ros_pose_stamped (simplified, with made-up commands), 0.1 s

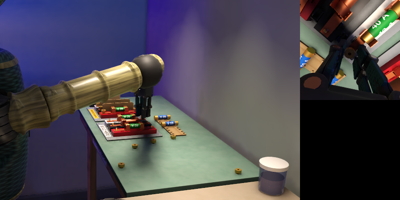R 772 295 57, 0 -1 -100, -35 93 -1, 26. Base. Camera -19 -1398 621, 42 87 -26, 90 -43 3
pose: {position: {x: 0.7723, y: 0.2954, z: 0.0566}, orientation: {x: -0.180, y: 0.984, z: -0.004, w: 0.002}}
gripper: {position: 0.0257}
base: {forward: 0.0000, left: 0.0000, turn_left: 0.000}

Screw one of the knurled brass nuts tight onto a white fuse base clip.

pose: {position: {x: 0.7728, y: 0.2953, z: 0.0565}, orientation: {x: -0.236, y: 0.972, z: -0.004, w: 0.002}}
base: {forward: 0.0001, left: 0.0000, turn_left: 0.000}
